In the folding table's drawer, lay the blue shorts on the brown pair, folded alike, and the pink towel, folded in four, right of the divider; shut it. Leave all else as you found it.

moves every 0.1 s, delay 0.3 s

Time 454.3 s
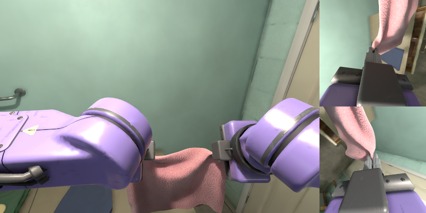C525 R534564320500571571500429571007e612557276 L486564320500571571500571429005e404526261 E500525

hold
hold
hold
hold
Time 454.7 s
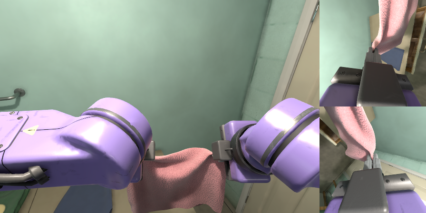C525 R534564320500571571500429571007e612557276 L486564320500571571500571429005e404526261 E500525

R500501500 L500501500
R500505500e500505500 L500505500e500505500
R500512500e500512500 L500512500e500512500
R500520500e500520500 L500520500e500520500
R500527500e501525500 L500527500e500524500
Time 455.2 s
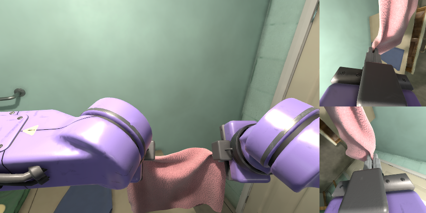C525 R534564320500571571500429571007e612557276 L486564320500571571500571429005e404526261 E500525

R500531500e501528500 L500531500e500526501
R500530500e501527500 L500530500e500526500
R500527499e500526500 L500527500e500526500
R500525499e500525500 L500525500e500526499
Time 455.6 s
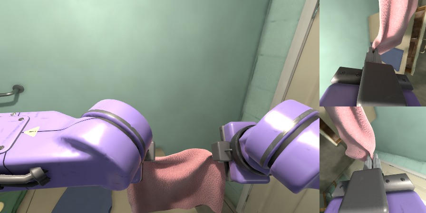C525 R534565320500571571500429571007e612559276 L486565320500571571500571429005e404527262 E500525

R500524499e500526500 L499524499e500526500
R500524500e500525500 L499524499e500526500
R500525500e500525500 L500525500e500525500
R500525500e500525500 L500525500e500525500
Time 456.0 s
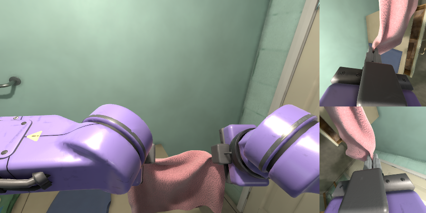C525 R535566320500571571500429571007e613559276 L486566320500571571500571429005e404527262 E500525

R500526500e500525500 L500525500e500525500
R500524500e500525500 L500524500e500525499
R499523500e499525500 L500524500e500525499
R499519500e498523500 L500520500e501525499
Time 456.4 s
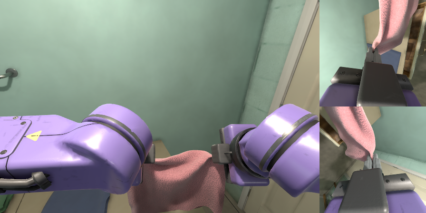C525 R535566320500571571500429571007e613559275 L486566320500571571500571429005e404528262 E500525

R500513500e498517500 L500513500e500519499
hold
L500501499
hold
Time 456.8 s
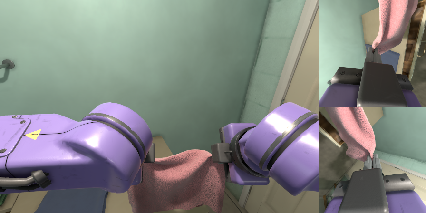C525 R534565320500571571500429571007e612558276 L486565320500571571500571429005e404527261 E500525

R500501499
hold
hold
hold
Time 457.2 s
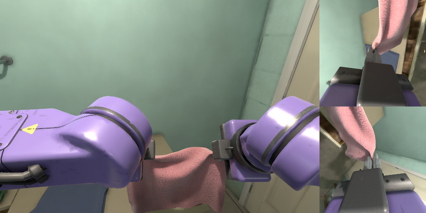C525 R535564320500571571499429571007e612557276 L486564320500571571500571429005e404526261 E500525

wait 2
E500507
E500529
E500561
E500590
E500602
